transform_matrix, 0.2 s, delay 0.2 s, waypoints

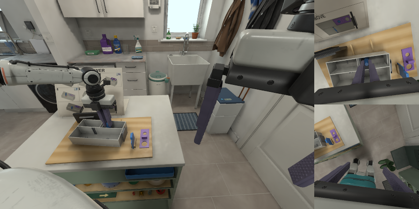R 302 -34 324, 0 0 -100, 0 -100 0, 128. L 383 463 69, 0 0 -100, 41 -91 0, 14. Base. Camera 146 41 497, 71 38 -60, 48 -88 0
right matrix: 1.000 0.000 0.001 0.302 0.000 -1.000 0.002 -0.034 0.001 -0.002 -1.000 0.324; gripper: 0.128
left matrix: 0.910 0.414 0.000 0.383 0.414 -0.910 0.000 0.463 0.000 0.000 -1.000 0.069; gripper: 0.014
base: 0.000 0.000 0.000

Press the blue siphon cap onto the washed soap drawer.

right matrix: 1.000 0.000 0.000 0.303 0.000 -1.000 0.002 -0.033 0.000 -0.002 -1.000 0.324
left matrix: 0.910 0.414 0.000 0.383 0.414 -0.910 -0.001 0.463 -0.001 0.001 -1.000 0.062; gripper: 0.025
